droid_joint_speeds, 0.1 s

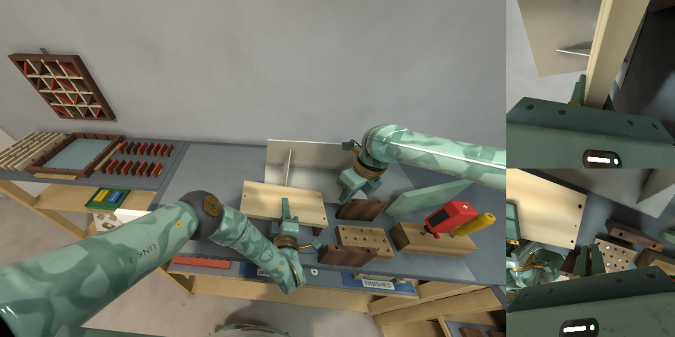R joints 88 50 -96 102 112 -92 49, 467 -242 176, 0 5 -100, 51 -86 -4, 6. L joints 68 -18 -140 70 42 -129 84, 477 -69 107, 100 1 0, 0 15 -99, 18. Torso joints 387. Base. Head 5 46. Camera 130 6 626, 70 6 -72, 8 -100 0

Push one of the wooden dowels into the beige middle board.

[-0.11, -0.20, 0.19, -0.27, 0.06, -0.06, -1.14, 1.00, 0.00, 0.00, 0.00, 0.00, 0.00, 0.00, 0.00, 1.00, 0.000, 0.000, 0.000, 0.00, 0.00, 0.00]
